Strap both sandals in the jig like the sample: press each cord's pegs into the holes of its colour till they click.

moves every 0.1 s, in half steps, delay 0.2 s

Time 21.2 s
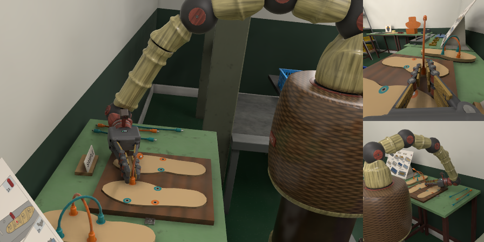C524 R480637462528520406404499472012e518536517

hold
hold
hold
hold
hold
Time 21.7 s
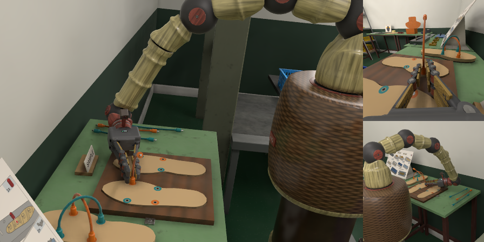C524 R480637462528520406404499472012e518536517

R506504498
R503498497504498499514
R502496499
hold
hold
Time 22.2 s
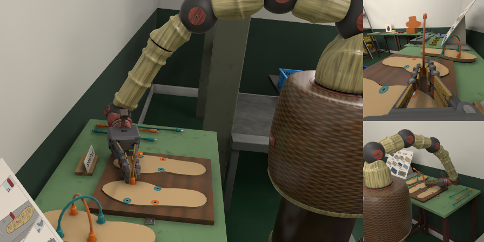C524 R480637462529520406404500471012e518535517

hold
hold
R503494500500500500530
R503484500
R503472500497502500500
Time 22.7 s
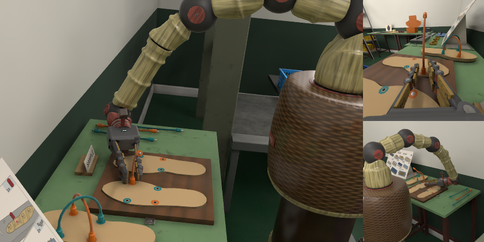C524 R480637462529521407404500471027e518534517

R502452499488504497500
R502438496477506493500
R501426492468506489500
R502424486464506490500
R507424477461508490500
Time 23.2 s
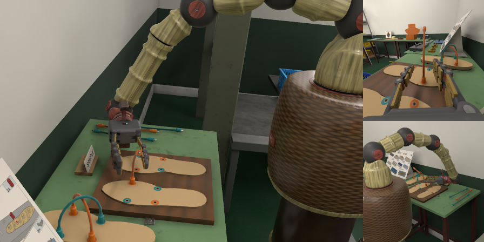C524 R480627461526511404403500474056e518531517

R512428467461508490500
R516434462463508492500
R516444462467508493500
R513462474475506494500
R509478485
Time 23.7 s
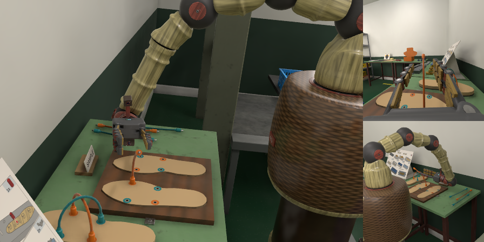C524 R481610454519479404402500480056e518531514

R505490496494500499500
hold
hold
hold
hold
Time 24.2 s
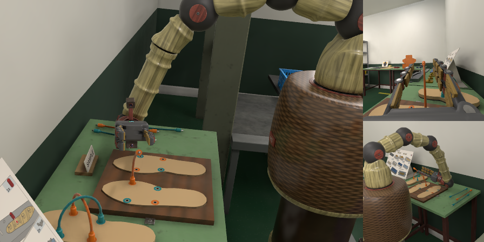C524 R482606451517471406402500482056e518532511

hold
R504496492501500502472
R505496483503500500500
R507494467507498502500
R511496456510498502500
R511496447508498501500
R513496449
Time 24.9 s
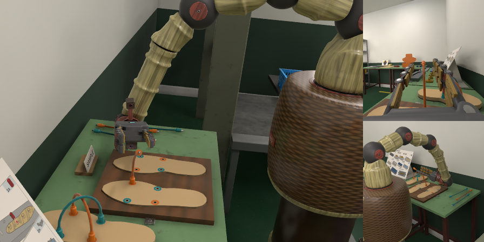C524 R483606446518474405402500481054e518531509

R512496460503500500500
R508498475
R504496489
hold
hold
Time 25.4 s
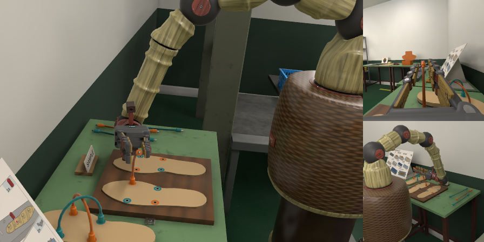C524 R485606436518477404402500481028e518527501

hold
hold
hold
R501496504
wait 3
R504496502498500501496
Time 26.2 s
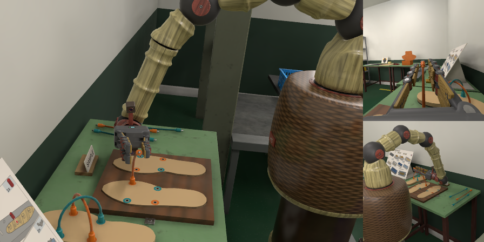C524 R485606436518477404402500481028e518527501

R506496501498500501472
hold
hold
hold
hold
hold
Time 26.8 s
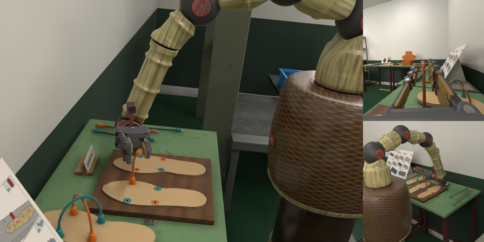C524 R485606436519477405402500481024e518527501

hold
hold
hold
hold
hold
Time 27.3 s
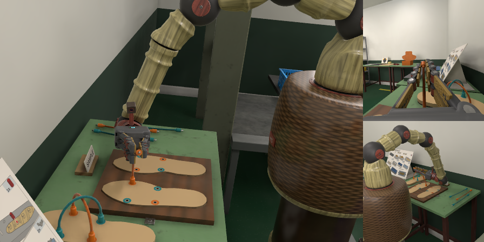C524 R485606436519477405402500481012e518527501

hold
R504496502506498501500
R505500503515496503500
R505502506529492507500
R508506509542490510500
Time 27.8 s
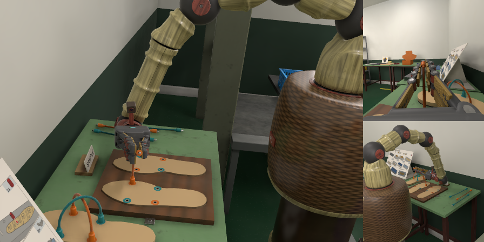C524 R485606436519479404402500480012e518526501

R508508509550488514500
R509510508554486516500
R511512507555484517500
R509510505556484519500
R509512505555486520500
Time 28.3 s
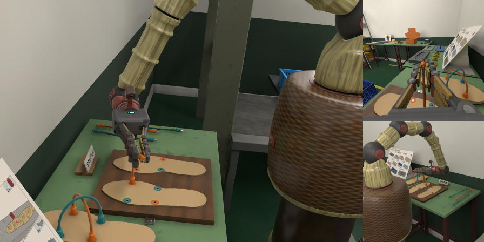C524 R487609437528518406404500471012e520508502

R509510505553486521500
R512512506553486521500
R511512504554486523500
R512514503553484524500
R514514502553484527500
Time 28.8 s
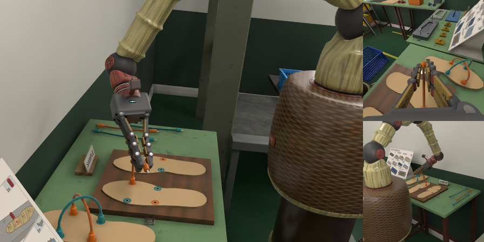C524 R489613438531563429408500460012e527485493

R515516503551486528500
R515516503549486530500
R517518502549486530500
R517520502549486530500
R518524501548486531500
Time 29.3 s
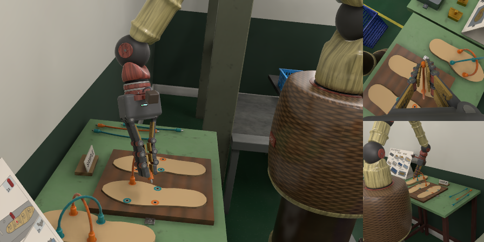C524 R492618439519593468414500448012e537469478

R518526503545488531500
R518528503541488531500
R518530503537488530500
R515526503530490525500
R511518504522494518500
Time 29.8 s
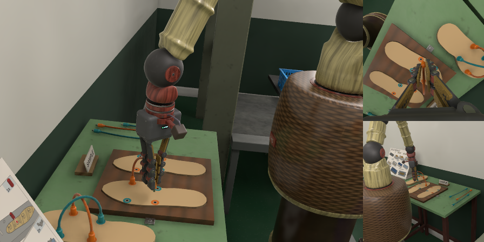C524 R496625439495600506421500439011e547465461

R507508505513498510500
hold
hold
hold
R503498503
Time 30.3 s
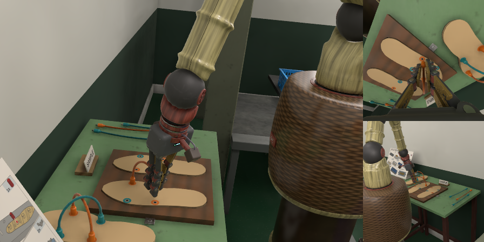C524 R497629439485597519423500436011e551469453

R503498503
R503498503
hold
R503498503
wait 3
R503500503
R503504503
R502508506
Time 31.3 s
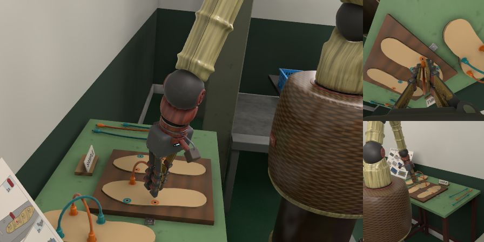C524 R497629439485597519423500436011e551469453

R502508506
R502508506
R502508506
R501506504
R503506503
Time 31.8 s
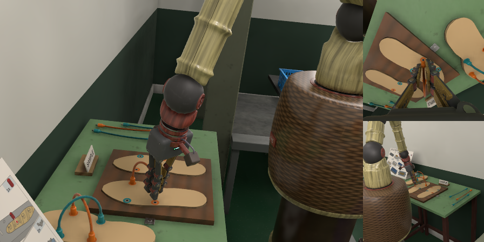C524 R497632440485597519423501436011e550471453

R501506502
R503506503
R501506502
R503508503
R504510505
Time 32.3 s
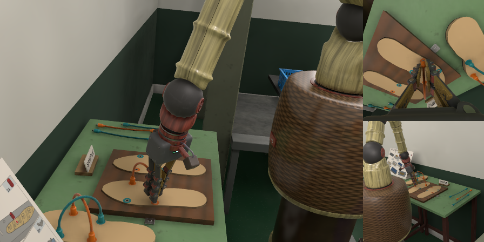C524 R497634440485597519423500436011e549473452

R504510505
R505512506
R505514506
R506516508
R506518508
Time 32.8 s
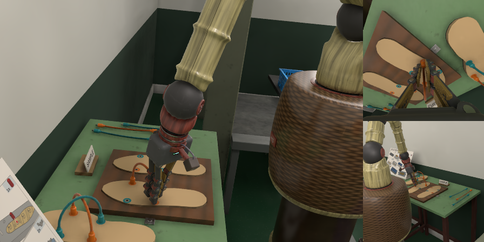C524 R497635440485597518423500436011e549474452

R508516509
R508520509
hold
hold
R505508506
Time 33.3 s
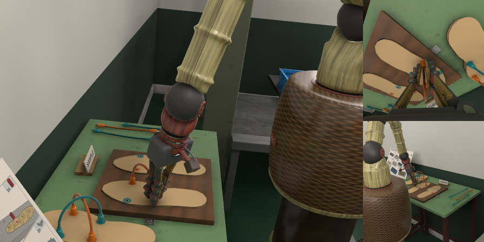C524 R498636440484597518423499436012e548475452

R501498502500500497514
R501496502
hold
hold
hold
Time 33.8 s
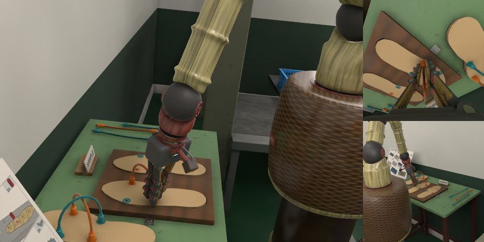C524 R497636440485597519423501436012e548475452

hold
hold
R501496502
R501494502
R503482500
R504466502
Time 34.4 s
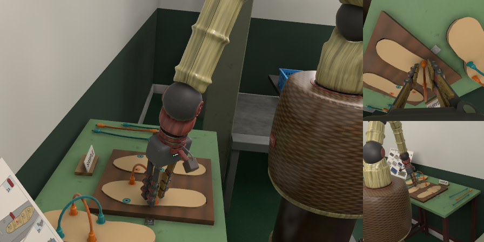C524 R497636440485597518423501436026e548474452

R503440503498496501500
R498420507500494500500
R487414518499490498500
R475422536497484497500
R461440557496480495500
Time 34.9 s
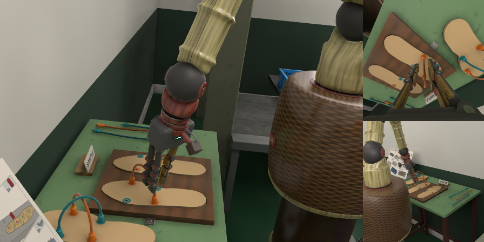C524 R497624440484597518425500434026e552466455

R450454571496478495500
R442474590498476494500
R436488600499474496500
R435504611497476497500
R436512615497476497500
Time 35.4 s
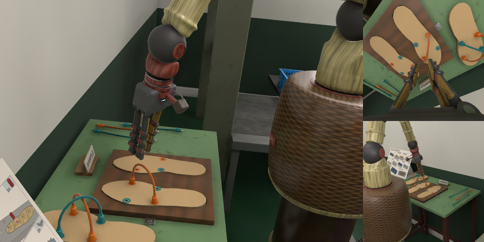C524 R485612457485598512439500421026e551456469

R439518618499478498500
R440520620499480498500
R443526620500480497500
R443528620500480497500
R444530622502482499500
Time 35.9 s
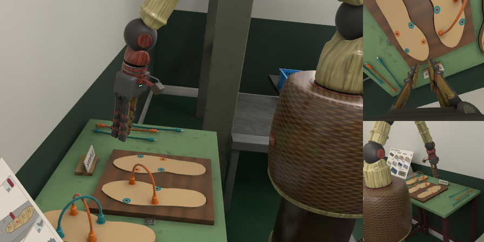C524 R469617487487599506455500411026e540461487

R447530622500482500500
R447530622500482500500
R448534621502480499500
R449538618502480499500
R451540608500480497500
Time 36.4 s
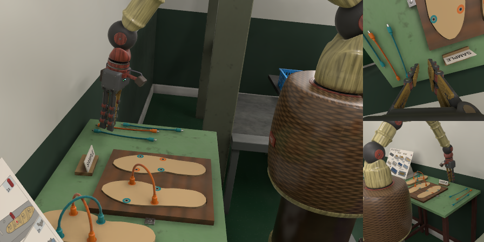C524 R455625517488599503470500405026e530473507

R462538584499484498500
R474534557500488500500
R488524527
R496512508
R500502497
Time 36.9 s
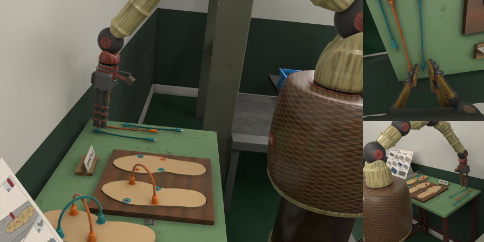C524 R445636539490600501484499401026e524489522

hold
hold
hold
hold
hold
R503496497
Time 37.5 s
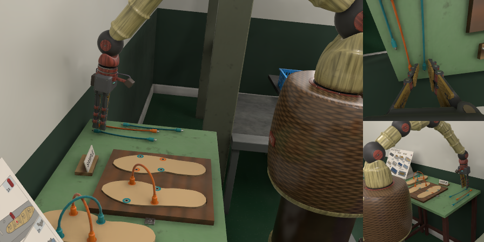C524 R444637540490599501484500401026e523491522

R502494496
hold
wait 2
R502508499
R500518497500502500500
R502524496
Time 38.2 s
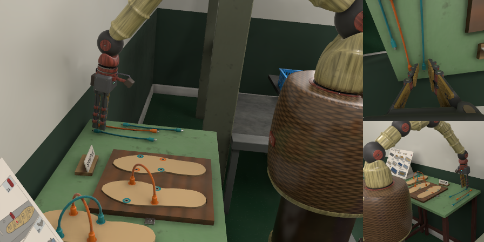C524 R444637539490599501484500401026e523491522

R500518497
R502512499
R503508500
hold
R503500500
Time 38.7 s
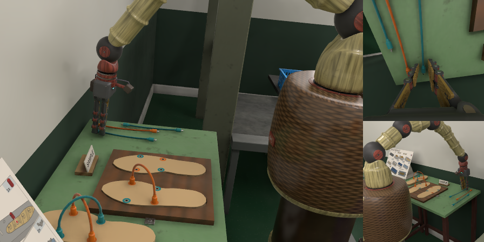C524 R444642539490599502483500401026e522496522

hold
hold
R502498499501500502497
hold
R502498499501500502474
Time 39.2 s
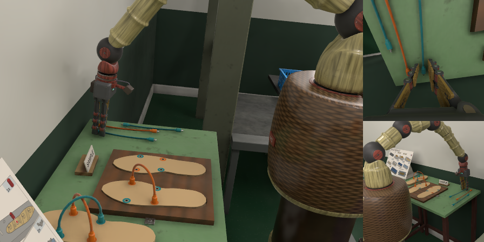C524 R444643539490599501483500401026e521496522

hold
hold
hold
hold
hold
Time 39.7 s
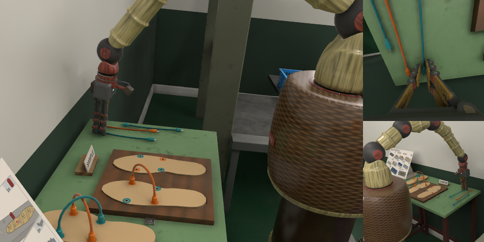C524 R444643539489599502483500401013e522496522

hold
hold
R504488499
R504474499
R503446500500500497500
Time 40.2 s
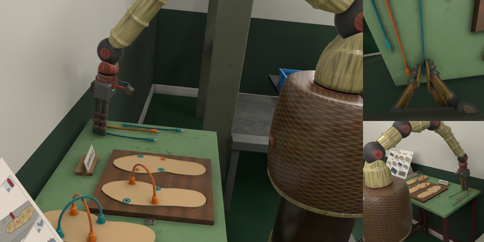C524 R444643539489599502483500401012e522496522

R506416501
R508390504499504496500
R517378505498506494500
R522380505497510490500
R530388502496514485500
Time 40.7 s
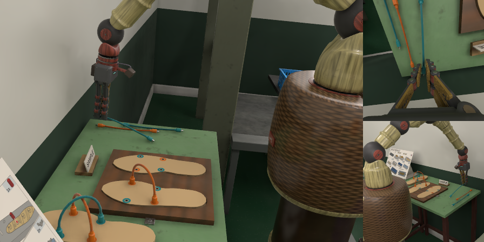C524 R445626539491600502481500402012e525485521

R539408497496520483500
R547426491497524480500
R553446480494530477500
R559460468491534476500
R562478456488538476500
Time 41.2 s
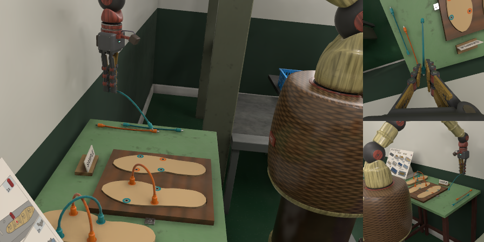C524 R454602539504600499467500406012e533469521

R561490446487540477500
R560500437485542478500
R557506431484542480500
R556510427481542479500
R552514425481542482500
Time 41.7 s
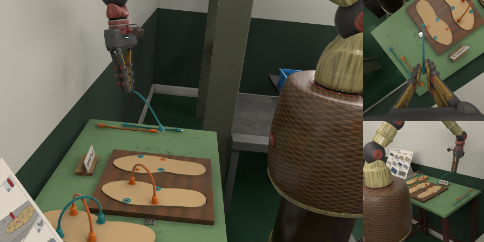C524 R468599526519597485437500422012e535465519

R550516422479542483500
R546516420477542485500
R545518418476542486500
R543520419474542487500
R542522418473542488500
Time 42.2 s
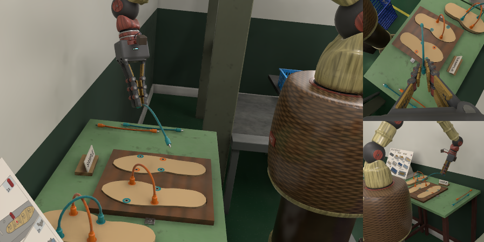C524 R480603507523589461414500449012e536465518

R537522419470542491500
R537524419468542492500
R536526420467540493500
R534528421465540495500
R531530424463540499500
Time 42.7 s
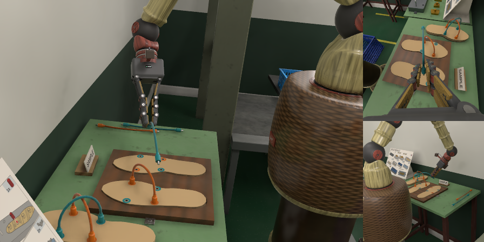C524 R489609486512575435402500482012e536467519

R531532427460540501500
R529534431460540504500
R527540435458540505500
R524544440456538509500
R520550451459534510500
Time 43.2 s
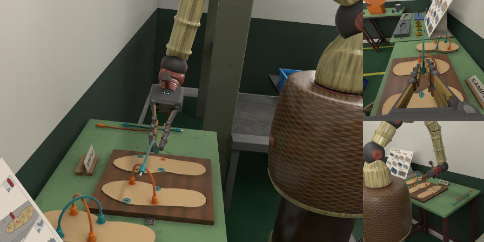C524 R496617468487551415401500516012e533479520

R514552463465528510500
R510544477475520510500
R508532491485512507500
R506516498
hold
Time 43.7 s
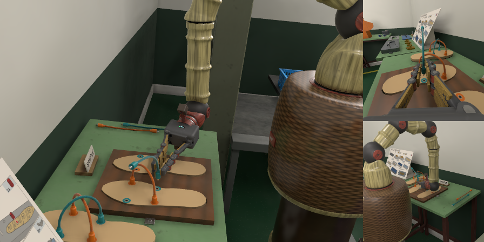C524 R499629458463523410407500538012e527507519

hold
R501498502
hold
hold
hold
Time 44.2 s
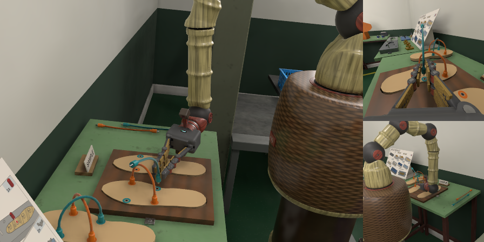C524 R500631457462522410408500539012e527511519

hold
R501496502
hold
hold
R501498502
hold
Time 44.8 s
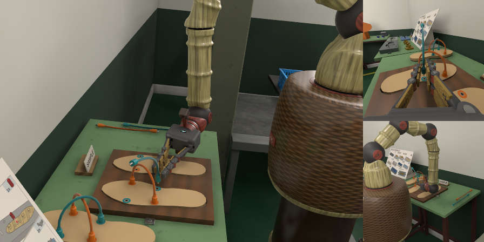C524 R499631458462522410408500539012e527511519

hold
hold
hold
R503500500
R502504499
R502508499
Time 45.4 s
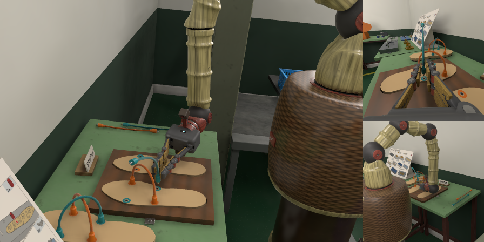C524 R499631458462522410408500539012e527511519

R500510500
R500510500
R500508500
R503506500
R503506500
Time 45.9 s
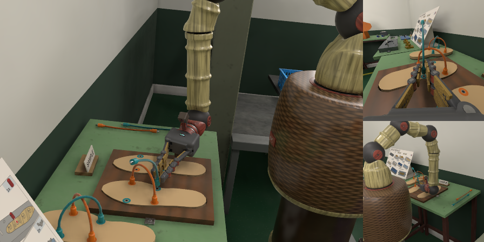C524 R499634457462522410408500539012e527514519

R504504502
R503504503
R504504505
R505506506
R507508505
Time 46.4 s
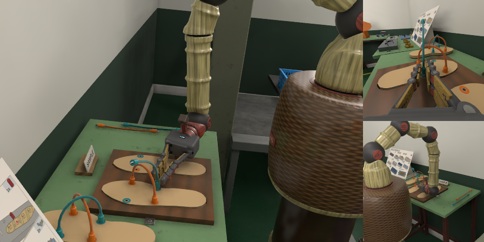C524 R499635458462521410408500539012e526516519

R507510502
R507510502
R508514501
R508516501
R510518500
